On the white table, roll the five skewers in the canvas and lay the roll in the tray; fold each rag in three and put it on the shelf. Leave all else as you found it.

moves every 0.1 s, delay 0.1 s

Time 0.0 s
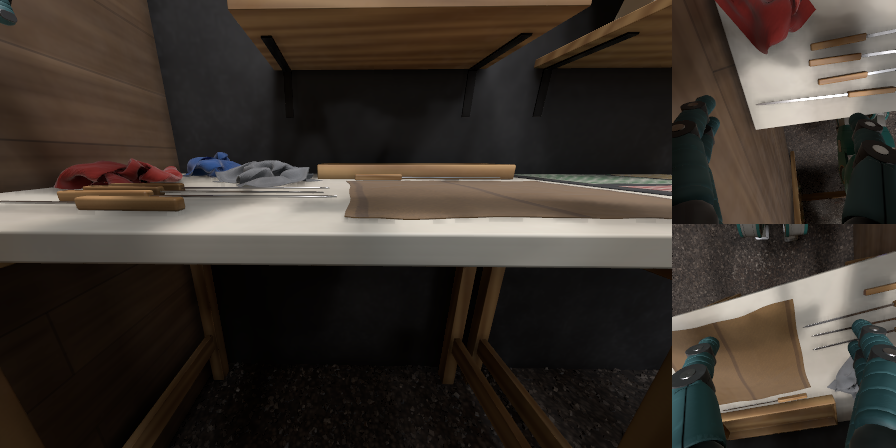C517 R504462294500600500403500523126t500425646i512574647m488574647e575422277 L393466322500600500597500477126t500575645i512426647m488426647e464423304 E513517

hold
R500498500 L500498500e500502502
R500493500e498504506 L500493500e498506507
R500487499e497504510 L500487499e497505510
R500482500e496498508 L499481499501500500500e496500508
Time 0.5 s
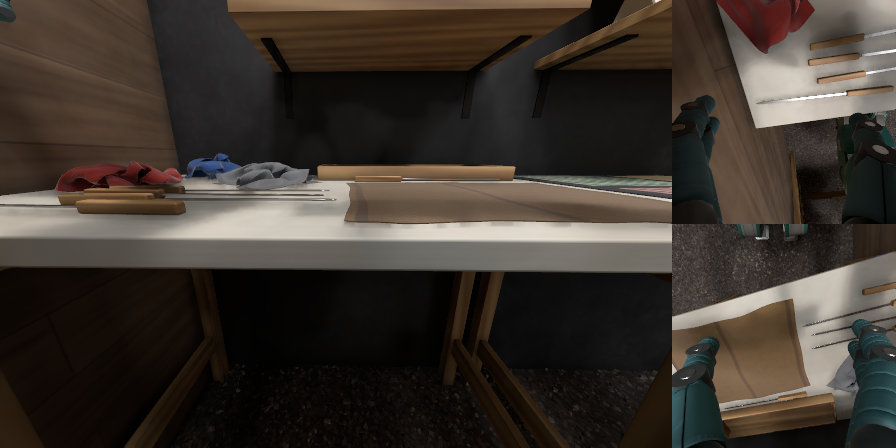C517 R509455298500600500403500523126t500425646i512574647m488574647e579420283 L398459325500600500597500477126t500575645i512426647m488426647e468422310 E513517

R500476499501500500500e495492504 L499476499e495495506
R500474499e494489503 L500474499e494492504
R500476500e495486501 L500476500e495488502
R500479500e496485500 L500479500e496487501
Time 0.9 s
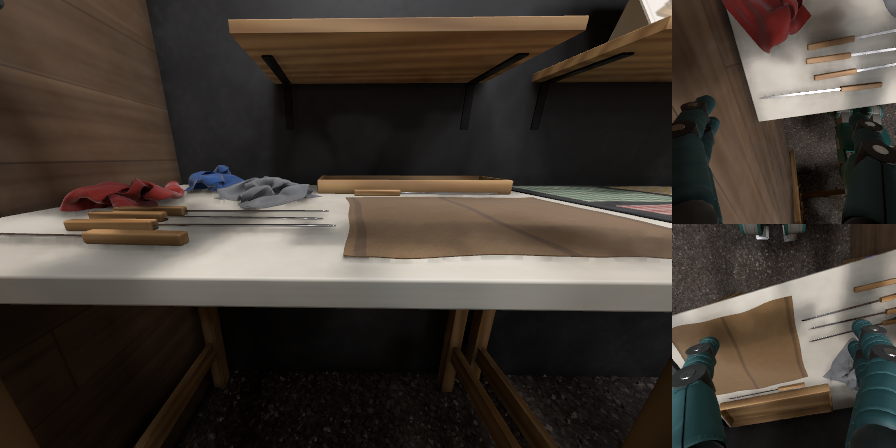C517 R506455296500600501403500523126t500425646i512574647m488574647e575425282 L396459324500600501597500476126t500575645i512426647m488426647e464428310 E513517

R500480499e497484499 L500480500e497486500
R500479499501500499500e497482498 L500479500501500500500e497484499
R500476499e497481497 L500476499e496483498
R499477499e497481496 L500477499e496483497
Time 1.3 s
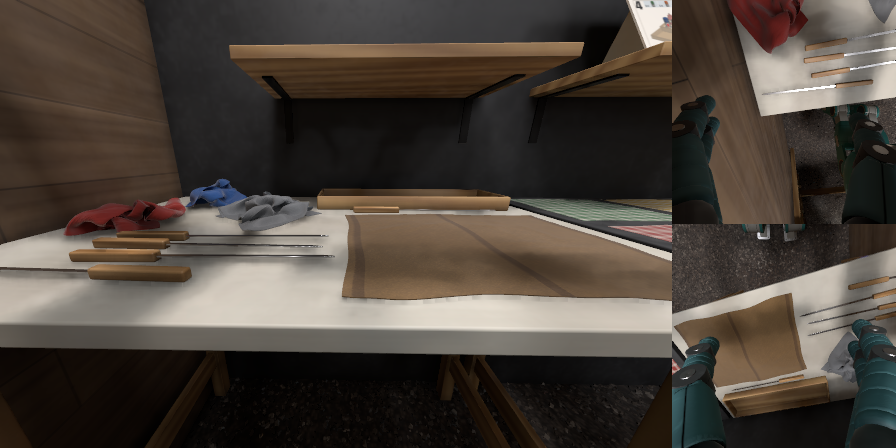C516 R505454295501600502402501522126t500425646i512574647m488574647e572426282 L395458322500600502597500478126t500575645i512426647m488426647e461430309 E513517

R499479500e498482495 L500479499e496483496
R500483500e499484495 L500483500e497486496
R500483500e499485495 L500483500e496487496
R500480500e498483494 L500480500e496485494
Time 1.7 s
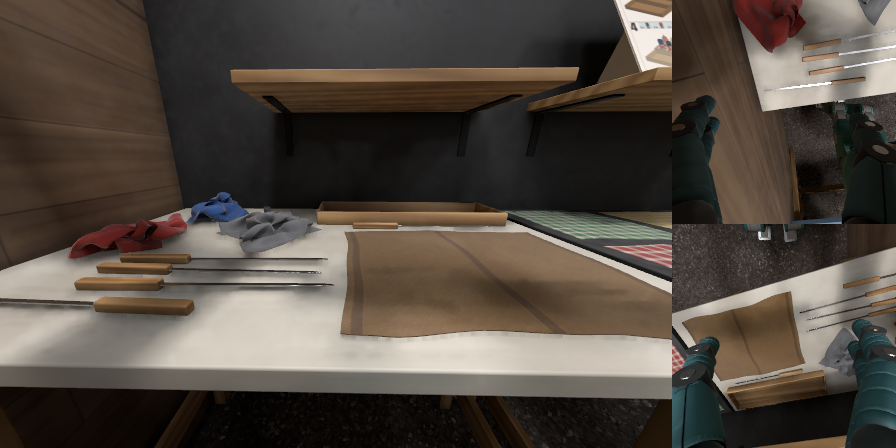C517 R505456294501600502403501523126t500425646i512574647m488574647e571429278 L394460322500600502597500477126t500575645i512426647m488426647e460435307 E513517

R500479500e498481491 L499479499e496483492
R500481500e497484491 L500482500e495485491
R500486501e497487490 L501486502e496486489
R501492502499500500500e498491490 L500492503499500500500e498488488
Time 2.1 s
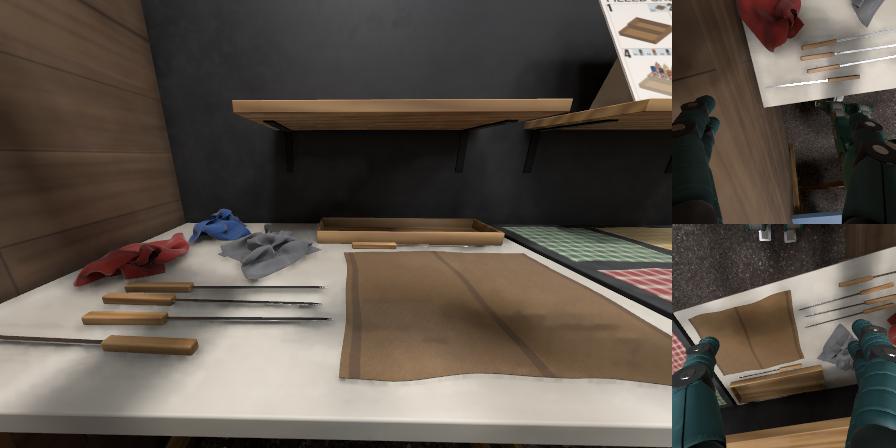C517 R506461291501600502403501523126t500425646i512574647m488574647e570435271 L396465319500600502597500477126t500575645i512426647m488426647e459440299 E513517

R501500504498500501500e498501496 L500499503e499496493
R501504503e499507502 L501504502499500500500
R501502502 L501502502
hold
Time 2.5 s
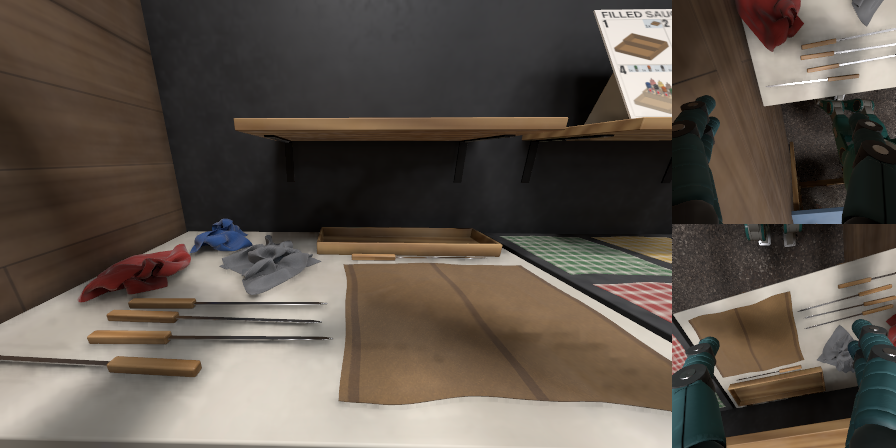C516 R502466293500600499403500523126t500425646i512574647m488574647e566441271 L392471320500600499597500476126t500575645i512426647m488426647e455445298 E513517

hold
hold
B500499501
B501495503
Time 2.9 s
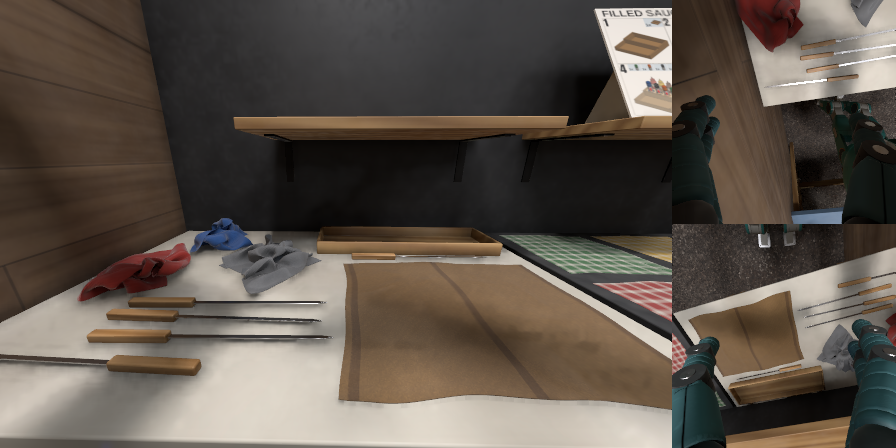C516 R502465292500600500403500523126t500425646i512574647m488574647e566440270 L392469320500600500597500476126t500575645i512426647m488426647e455444298 E513517

B502489506
B504484509
B505480511
B505476514
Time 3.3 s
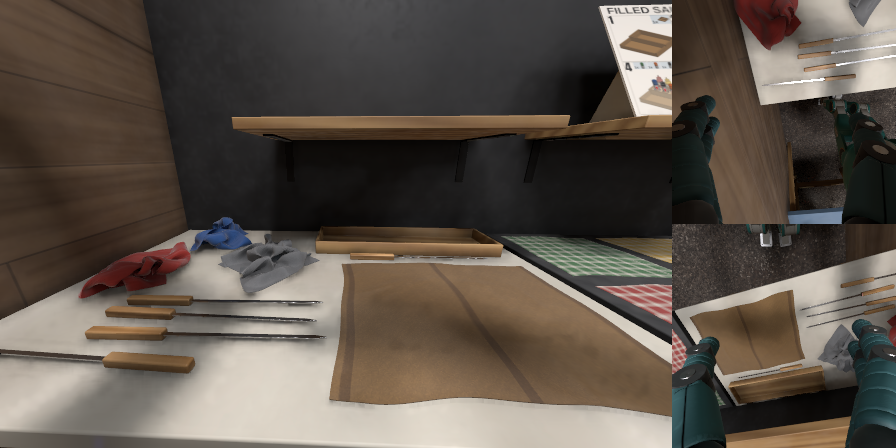C516 R510468298500600500402500521126t500425646i512574647m488574647e573443276 L399472324501600500598500478126t500575645i512426647m488426647e461447303 E513517

B506472516
B507469518
B508467519
B508465520
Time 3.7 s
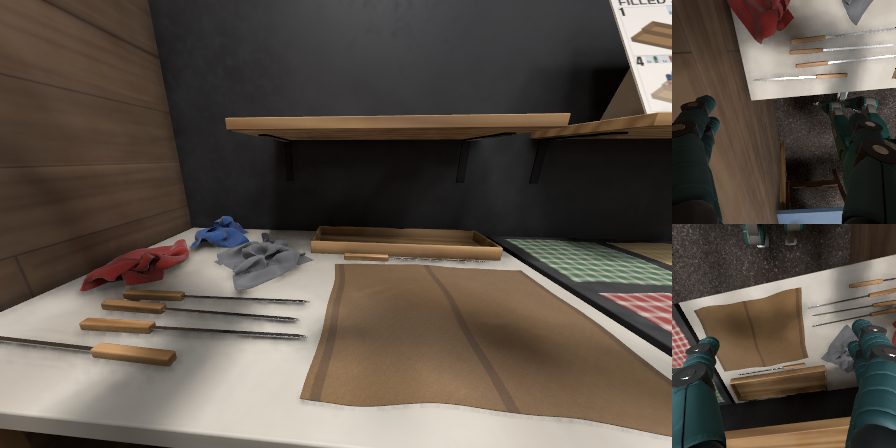C517 R509468291500600500402500522126t500425646i512574647m488574647e572442270 L398472317500600500597500478126t500575645i512426647m488426647e461446297 E513517

B508464521
B508464521
B508465520
B508467519
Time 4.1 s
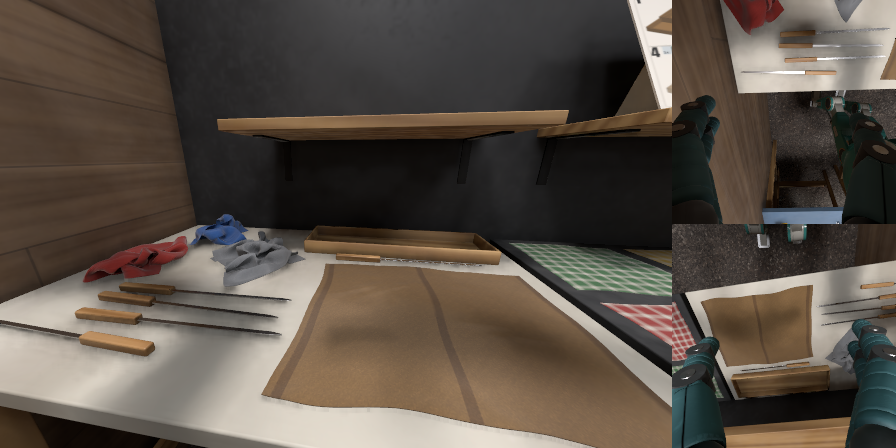C517 R509466292500600500402500521126t500425646i512574647m488574647e573441272 L398470318500600500598500478126t500575645i512426647m488426647e461445297 E513517

B507469518
B507471517
B506474515
B505478513
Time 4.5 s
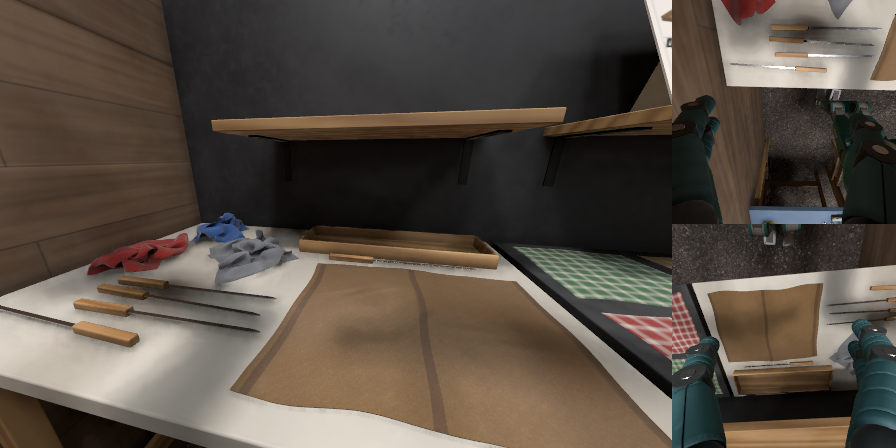C517 R507467291500600500402500521126t500425646i512574647m488574647e571442270 L396471317500600500598500478126t500575645i512426647m488426647e459446296 E513517

B504483510
B503487507
B501492504
hold
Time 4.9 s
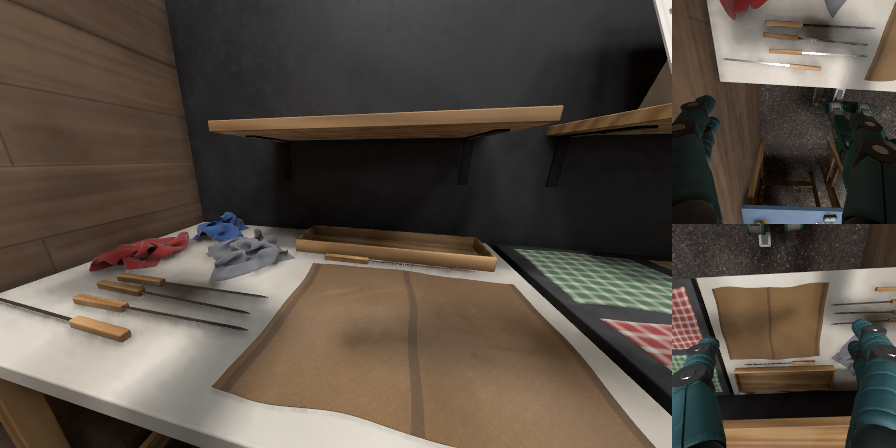C517 R503468291500600500402500522126t500425646i512574647m488574647e566443269 L392472317500600500597500477126t500575645i512426647m488426647e455447296 E513517

hold
hold
hold
hold
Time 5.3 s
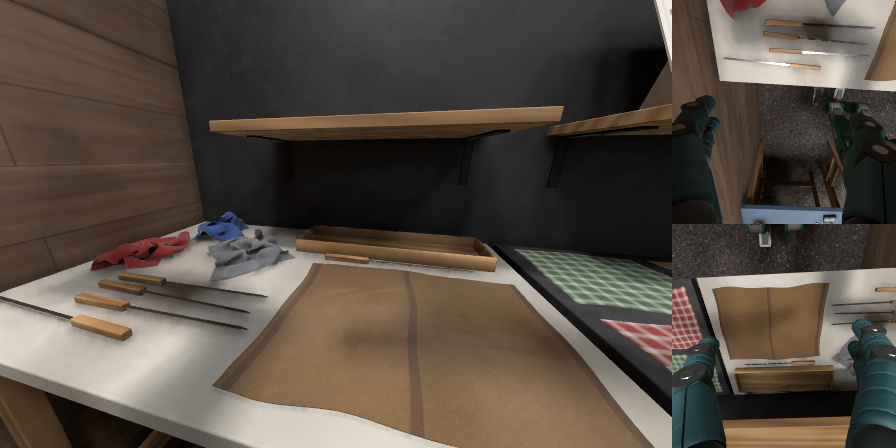C517 R502468291500600500403500522126t500425646i512574647m488574647e566443269 L392472318500600500597500477126t500575645i512426647m488426647e455447296 E513517

hold
hold
hold
R505503499e508497497 L500505501500503500500t500495500i500505500m500505500
R512507497e517494493 L501510503501507501500t500488500i500512500m500512500e507499498
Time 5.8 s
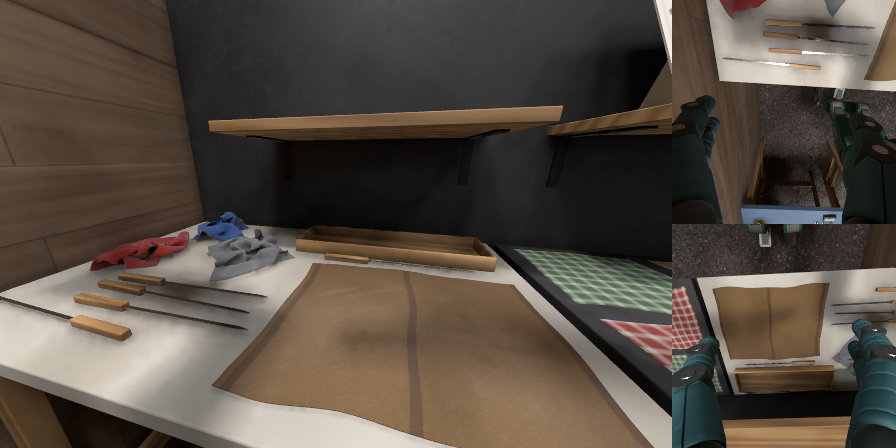C517 R502468291500600500403500522126t500425646i512574647m488574647e567442269 L392472318500600500597500477126t500575645i512426647m488426647e455447296 E513517

R521511494e528492489 L503517505502511501500t500488500i500512500m500512500e512496495
R528514491e535492484 L504522507502515501500t500497501i500501501m500501501e514496494
R531517491e537492481 L504525508502517502500t500490502i500507502m500507502e514497495
R531517491e535492480 L503525508503518502500t500500499i500502499m500502499e513496494
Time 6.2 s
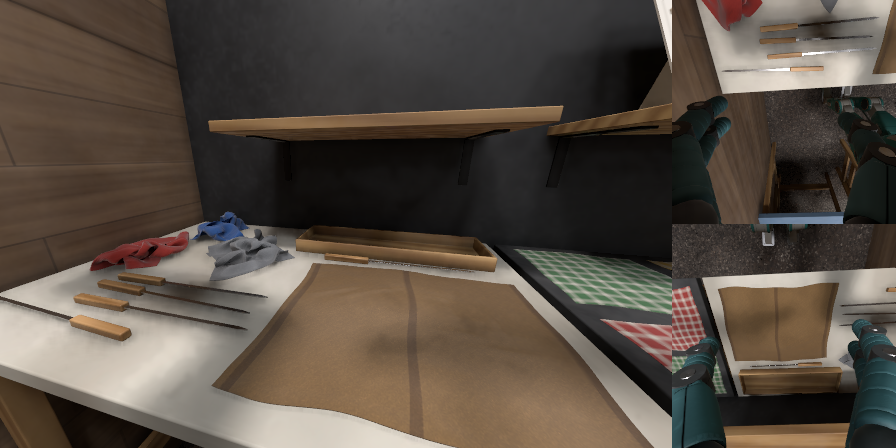C517 R514475287500600500403500522126t500425646i512574647m488574647e581439262 L393482321499600504590503456111t500564647i512436648m488436648e460446294 E513517

R531517491e533500482 L503526507503518502500i500502499m500502499e511497495
R531516491e531507484 L503525508503517502500t500502499i500497499m500497499e509501497
R532518491 L503526508502517502500t500490501i500506501m500506501
R531517492 L503526508502517502500t500499500i500501500m500501500
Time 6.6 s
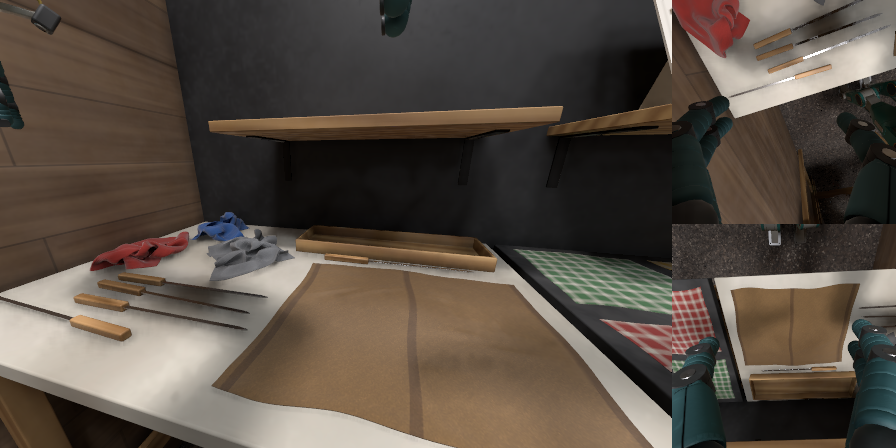C517 R528483283500600500403500522126t500425646i512574647m488574647e596441255 L394494324498600508575507434105t500561646i512439647m488439647e464447293 E513517

R530516492 L503525508503517502500t500494501i500506501m500506501
R531517491 L503525507503517501500t500505499i500498499m500498499
R531517491 L503525507503517501500i500498499m500498499
R531517491 L503525508503517502500i500497499m500497499e503517503
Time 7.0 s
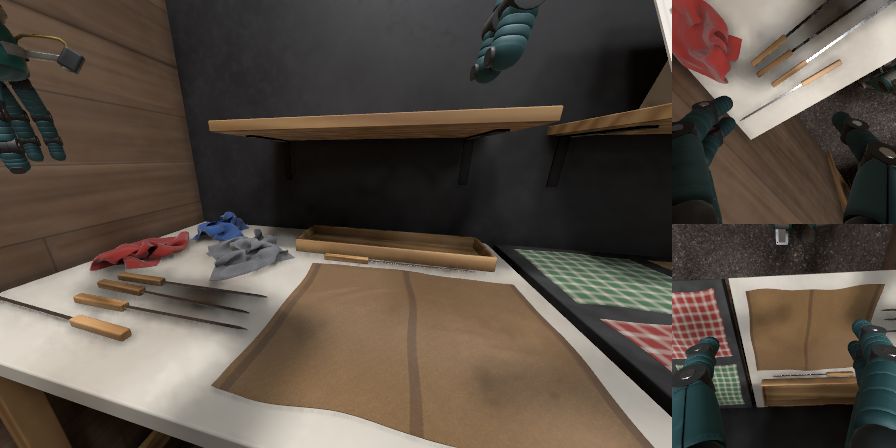C517 R540489280500600500403500522126t500425646i512574647m488574647e607447246 L395503327498599512557511419101t500559646i512442647m488442647e466452294 E513517

R531517491 L502526508502517502500
R530517492 L502525508502517502500
R530517492500501499500 L503525508503517502500
R531517491e518505471 L503526508503517501500
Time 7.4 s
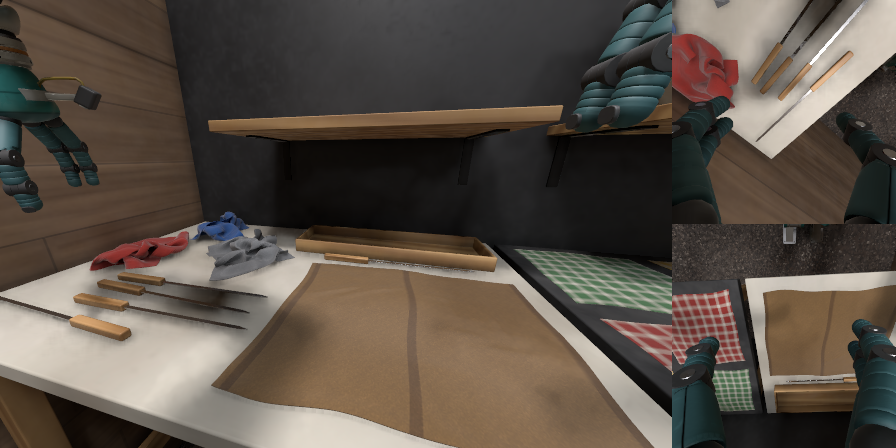C517 R553497276500600500403500522126t500425646i512574647m488574647e617451235 L396515331499599516533516407105t500562646i512440647m488440647e466459295 E513517

R531517491e518505469 L503526507503517501500
R531516491e515503469 L502524507503517502500
R531518491e514506470 L503527508502517502500
R531516492 L503524509503517501500
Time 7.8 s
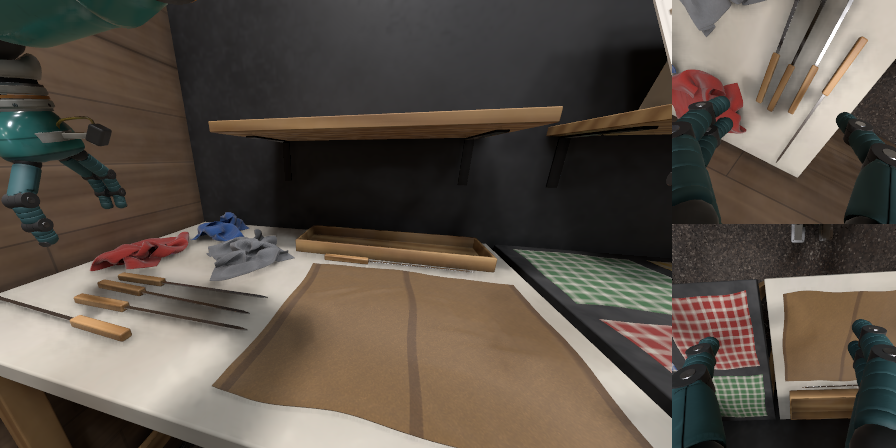C517 R568504272500600500403500523126t500425646i512574647m488574647e624453221 L398526334502598520508520402105t500562646i512440647m488440647e466465296 E513517

R530517491 L503526508503517501500
R530515491 L502524508503516502500
R523512494 L501519505502512502500
R514508496 L501512503501508501500
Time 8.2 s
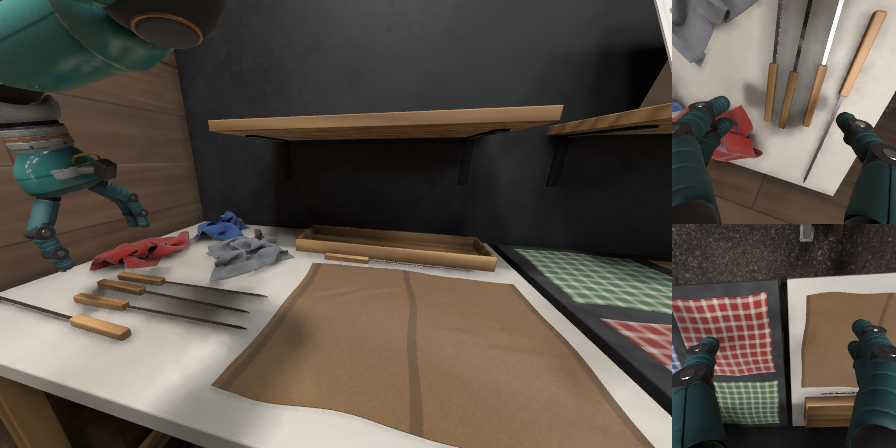C517 R581511269500600500403500523126t500425646i512574647m488574647e628454209 L399537338505597523483523404105t500562646i512440647m488440647e465472297 E513517

R507504498 L501506502
L500502501500501500500
L500500500
hold
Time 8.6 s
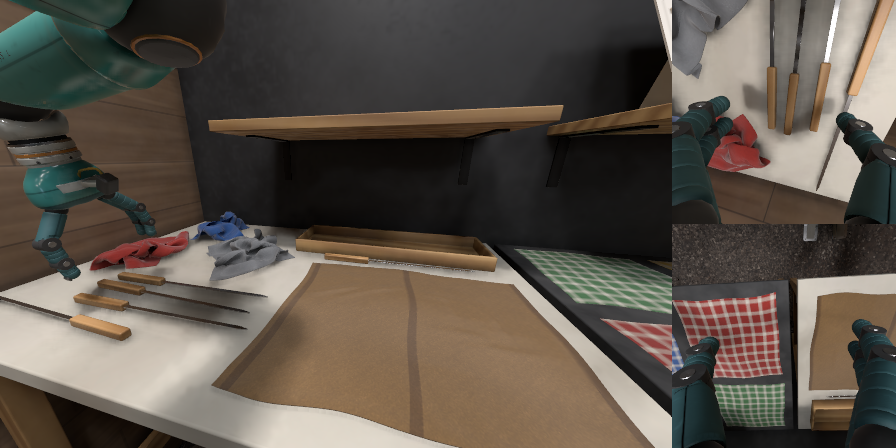C517 R583513268500600500403500523126t500425646i512574647m488574647e628454208 L399539339505597523478524405105t500562646i512440647m488440647e464473297 E513517

hold
L498500500
L494500501502497501500
L487499502503494501500e496512501
L482499502504492502500e494523501
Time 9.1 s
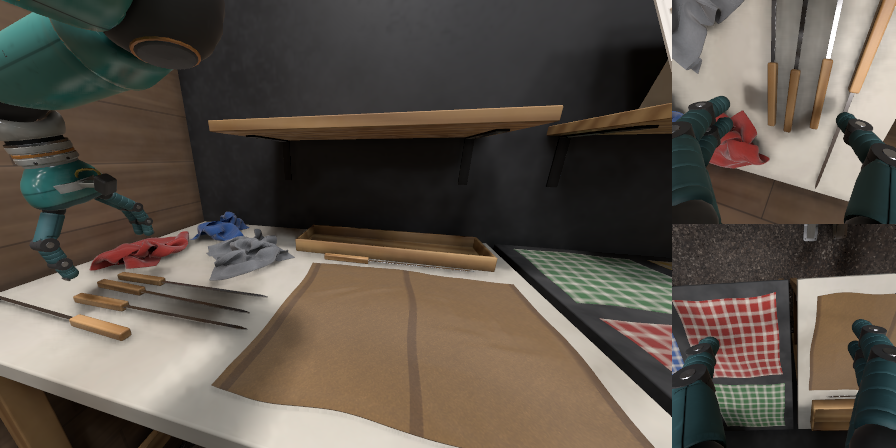C517 R583513268500600500403500523126t500425646i512574647m488574647e628454208 L396539339503597526482526405105t500562646i512440647m488440647e463475297 E513517

R500501500 L478498504506491503500e493530500
L476496505508491504500e492536498
L477494507509491504500e490541496
L481494508509493504500e488544493
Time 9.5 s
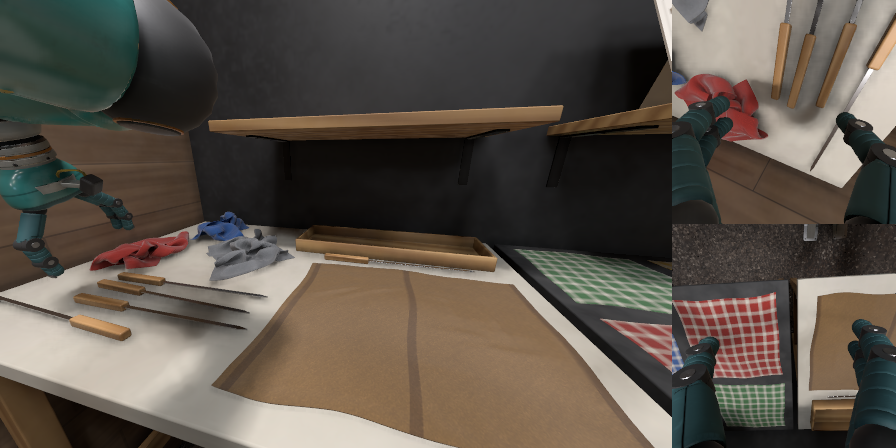C517 R583513268500600500403500523126t500425646i512574647m488574647e628454208 L386537341494593536493535407105t500562646i512440647m488440647e459490297 E513517

L487494509510495504500e487546490
L494495511510498503500e487547486
L503498511508502502500e486546483
L512501509507505501500e486544481
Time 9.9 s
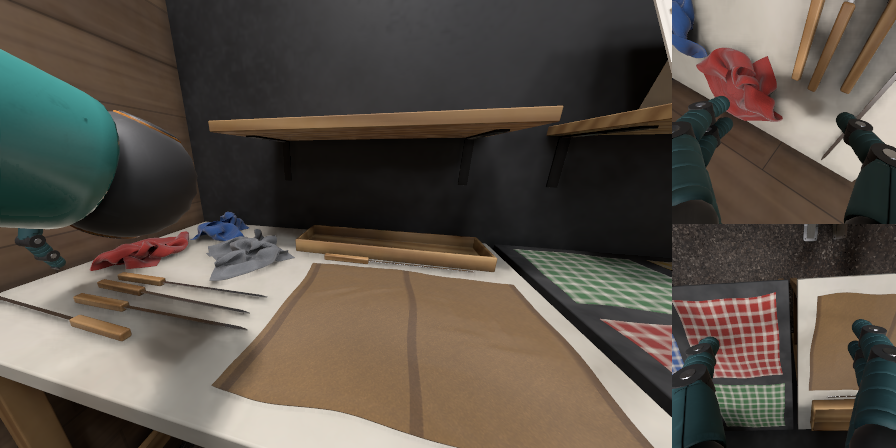C517 R583513268500600500403500523126t500425646i512574647m488574647e628454208 L383535346489588547494547412105t500562646i512440647m488440647e454510291 E513517

L519505507505506499500e487541479
L524510505503508498500e487537478
L525511502501509498500e489531478
L525514499500508497500e491526480
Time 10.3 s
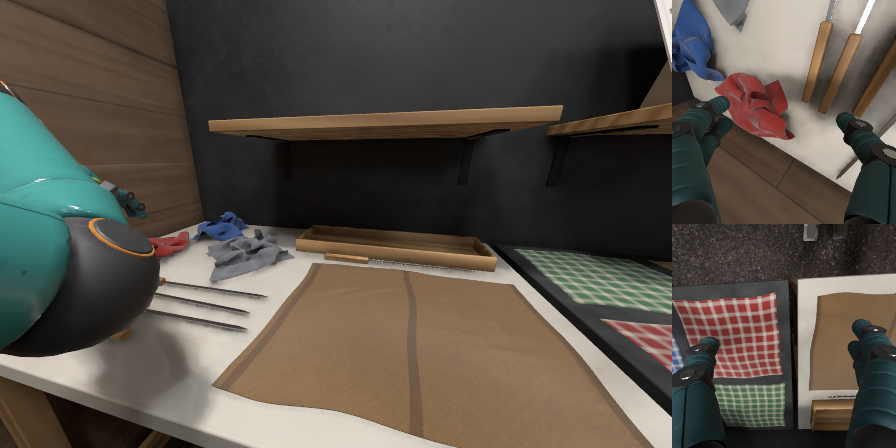C517 R583513268500600500403500523126t500425646i512574647m488574647e628454208 L393539348496586552485551415105t500562646i512440647m488440647e448527281 E513517

L522513497499507497500e493520483
L517511497499506498500e494514487
L510506498e497508493
L504503499500501499500e499503497
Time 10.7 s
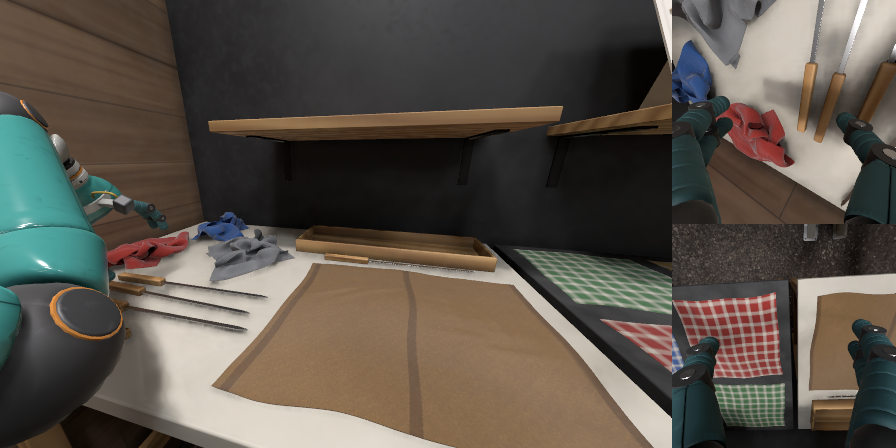C517 R583513268500600500403500523126t500425646i512574647m488574647e628454208 L401544347502586551480550416105t500562646i512440647m488440647e446533276 E513517

Le499501500
hold
R500500500 L500500500
hold
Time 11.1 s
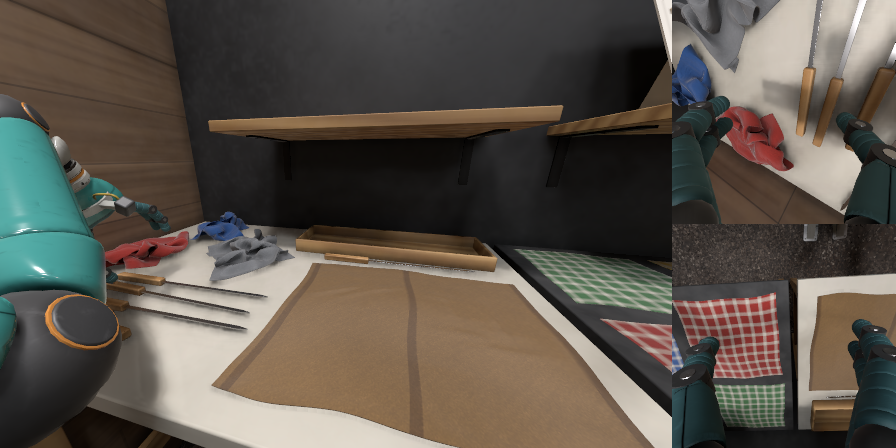C517 R583513268500600500403500523126t500425646i512574647m488574647e628454208 L401544347503586551480550416105t500562646i512440647m488440647e446534276 E513517

hold
hold
L497497502501500501500e495501500
L492490506503499501500e487502500
L488483510506498502500e478504499
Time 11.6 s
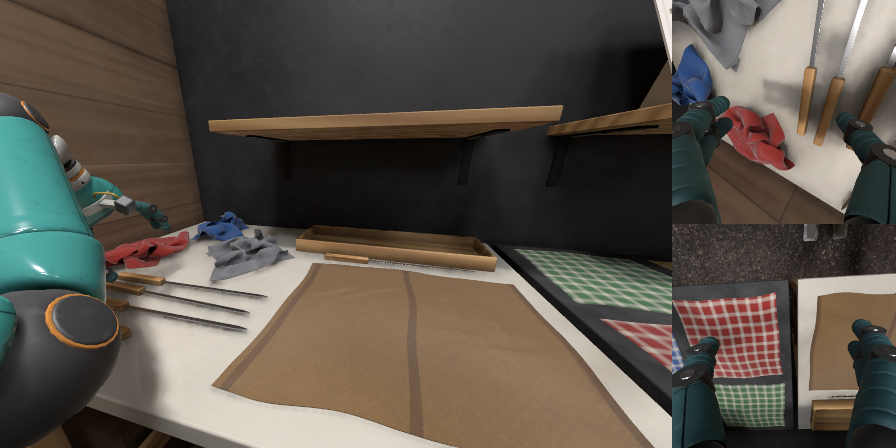C517 R583513268500600500403500523126t500425646i512574647m488574647e628454208 L400542348502586552480551416105t500562646i512440647m488440647e443534276 E513517

L485477513508497503500e469505497
L485474515509497503500e460506495
L489473515509499502500e453505493
L495477513507501502500e448503489
